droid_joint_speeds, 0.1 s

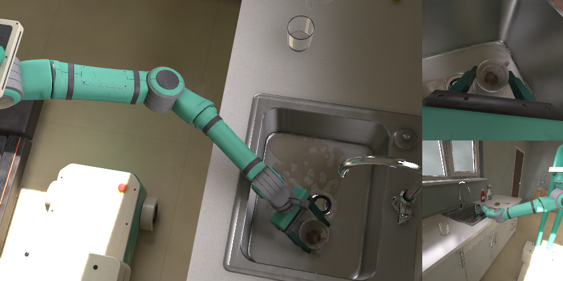R joints 68 65 83 59 125 43 -14, -108 -867 789, -30 -59 -75, -89 46 0, 87. Camera -446 -751 2585, 31 13 -94, 19 -98 -7

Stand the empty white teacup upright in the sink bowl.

[0.00, 0.00, 0.00, 0.00, 0.00, 0.00, 0.00, 0.40]
